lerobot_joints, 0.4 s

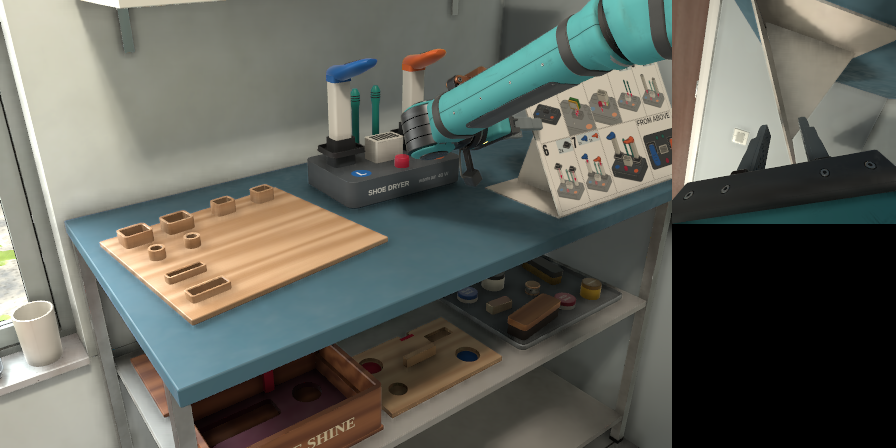R joints 5 2 119 -80 91 91, 576 -261 154, -18 -97 -15, 86 -9 -50, 40. Camera -53 698 471, 71 -57 -41, -64 -77 -3
{"j1.pos": 4.5, "j2.pos": 1.6, "j3.pos": 119.4, "j4.pos": -79.6, "j5.pos": 90.8, "j6.pos": 91.1, "grip.pos": 36}

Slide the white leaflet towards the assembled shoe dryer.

{"j1.pos": 8.2, "j2.pos": 2.3, "j3.pos": 119.1, "j4.pos": -79.9, "j5.pos": 90.0, "j6.pos": 91.4, "grip.pos": 36}
